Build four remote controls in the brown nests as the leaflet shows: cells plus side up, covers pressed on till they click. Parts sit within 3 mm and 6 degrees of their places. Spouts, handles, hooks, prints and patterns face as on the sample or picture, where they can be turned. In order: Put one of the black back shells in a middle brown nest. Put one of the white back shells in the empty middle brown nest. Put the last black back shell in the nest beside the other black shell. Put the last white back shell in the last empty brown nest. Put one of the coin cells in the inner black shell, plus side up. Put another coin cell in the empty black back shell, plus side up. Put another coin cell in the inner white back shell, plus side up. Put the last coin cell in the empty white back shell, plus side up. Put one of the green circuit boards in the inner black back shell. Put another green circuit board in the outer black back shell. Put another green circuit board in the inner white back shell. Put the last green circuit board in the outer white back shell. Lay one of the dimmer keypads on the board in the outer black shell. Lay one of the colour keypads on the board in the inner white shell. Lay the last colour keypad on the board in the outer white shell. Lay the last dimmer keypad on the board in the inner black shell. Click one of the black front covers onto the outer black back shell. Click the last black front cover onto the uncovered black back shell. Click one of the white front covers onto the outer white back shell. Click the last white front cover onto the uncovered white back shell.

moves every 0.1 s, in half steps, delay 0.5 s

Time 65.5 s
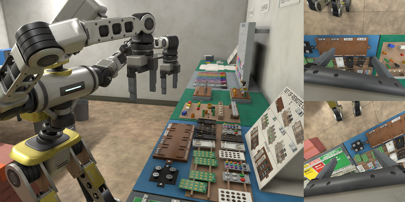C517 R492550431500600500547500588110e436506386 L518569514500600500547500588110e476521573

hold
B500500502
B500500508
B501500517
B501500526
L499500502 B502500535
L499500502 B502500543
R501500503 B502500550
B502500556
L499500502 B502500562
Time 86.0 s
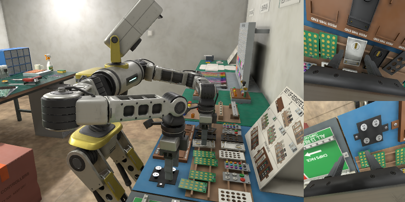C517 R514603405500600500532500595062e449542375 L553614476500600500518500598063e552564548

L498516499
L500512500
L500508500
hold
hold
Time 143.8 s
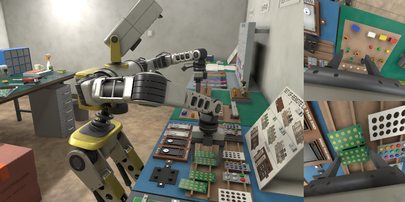C517 R548618443500600500598500479085e498536399 L561588571500600500523500597063e512550621

R458486564500502500500
R453492571
R449496574500502500500
R448504575
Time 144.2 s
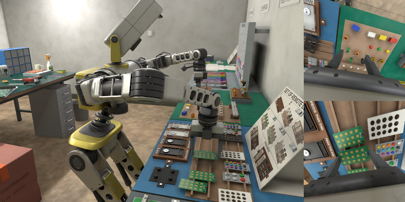C517 R547612445500600500598500479085e497533399 L561588571500600500523500597063e512550621

R448510575
R452516573502502501500
R457520566e529498548
R468522547
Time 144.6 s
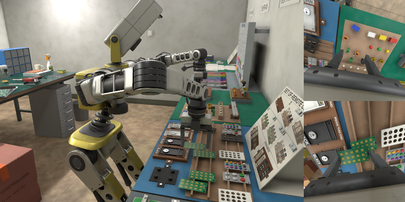C517 R539609457500600500597500477085e499529403 L561588571500600500523500597063e512550621

R480518528
R490514513
R496508505
R500504500
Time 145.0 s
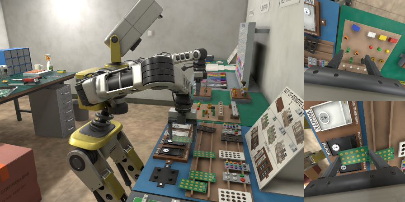C517 R528611473500600500597500476085e504527411 L561588571500600500523500597063e512550621

hold
hold
hold
R500504500
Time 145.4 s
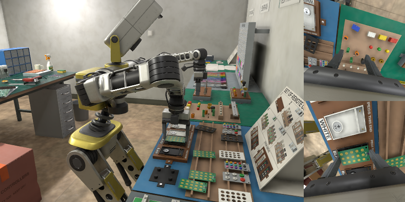C517 R523614480500600500597500476085e508528417 L561588570500600500523500597063e512550621

R500508500
hold
R500502500498502499508
R500502500
R500502500500500500500
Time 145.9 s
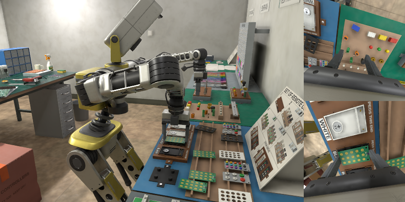C517 R523615481500600500597500476085e508528417 L561588571500600500523500597063e512550621

R500500500
hold
R500494500
R500488500
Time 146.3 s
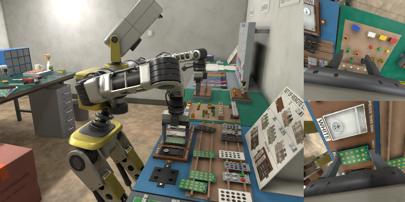C517 R523616481500600500597500475094e509529418 L561588571500600500523500597063e512550621

R502484496
R504482491
R508482473
R513482451
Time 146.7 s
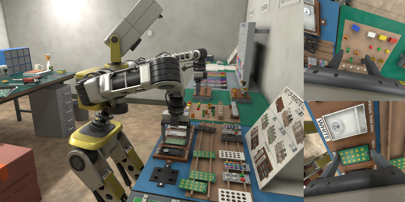C517 R523616481500600500597500475093e509529418 L561588571500600500523500597063e512550621

R522482427
R529484412
R530488404
R530492400
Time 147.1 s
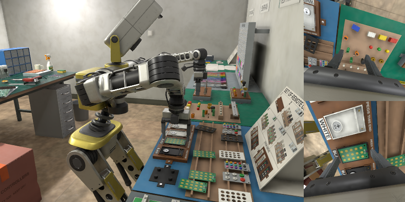C517 R523613480500600500597500475093e507527416 L561588571500600500523500597063e512550621

R531498398e449506448
R531504398e454508457
R532512396
R532518396
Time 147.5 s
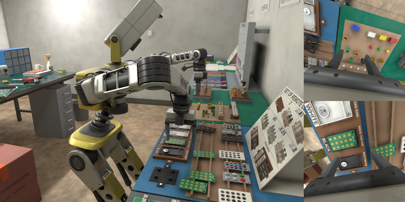C517 R528609466500600500597500475093e500527405 L561588571500600500523500597063e512550621

R530520406
R524518423
R515512448
R508506473
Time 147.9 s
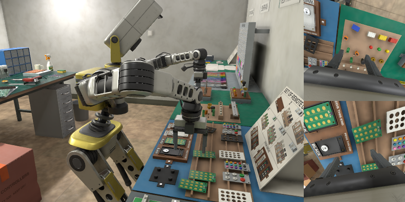C517 R534609444500600500597500475093e489529393 L561588571500600500523500597063e512550621

R504502491
hold
R500500500
hold
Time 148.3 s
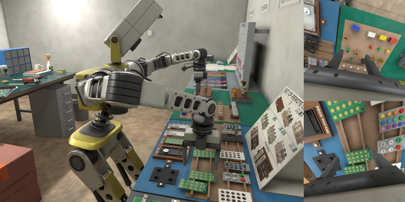C517 R540612424500600500597500475093e483534387 L561588571500600500523500597063e512550621

hold
R499508502
R499516502
R499520502
